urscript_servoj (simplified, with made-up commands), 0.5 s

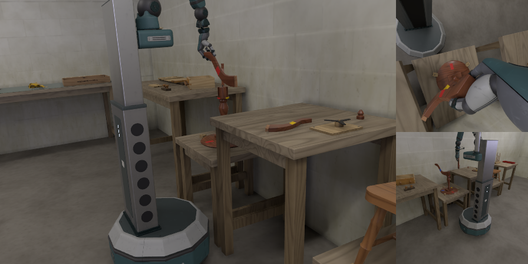R joints -11 22 138 12 -108, 406 30 1099, 40 -51 -77, -30 71 -63, 13, tips 16 26 124, 16 64 125, 7 45 63. Torso joints 868. Base. Camera -468 -1550 1154, 42 87 -26, 89 -45 -6
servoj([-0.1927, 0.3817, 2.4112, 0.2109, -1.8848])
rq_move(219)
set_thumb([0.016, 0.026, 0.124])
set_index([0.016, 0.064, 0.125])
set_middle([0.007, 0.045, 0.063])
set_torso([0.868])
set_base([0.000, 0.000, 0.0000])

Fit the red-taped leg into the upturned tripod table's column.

servoj([-0.3735, 0.3195, 2.4637, 0.2816, -2.2363])
rq_move(254)
set_thumb([0.017, 0.045, 0.118])
set_index([0.019, 0.046, 0.118])
set_middle([0.007, 0.045, 0.064])
